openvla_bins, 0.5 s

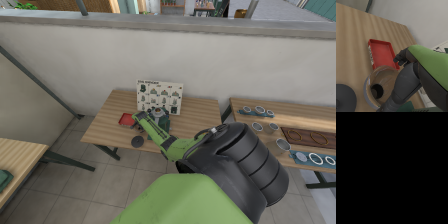R -237 92 887, 0 59 80, -63 -62 46, 96, tips 15 -17 120, 21 111 121, 3 112 122, -13 112 118. Base. Head -40 53. Camera 893, 0 -60 -80

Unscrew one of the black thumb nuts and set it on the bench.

128 126 126 128 128 128 255 128 130 129 129 125 130 129 126 129 128 98 125 128 128 128 128 128
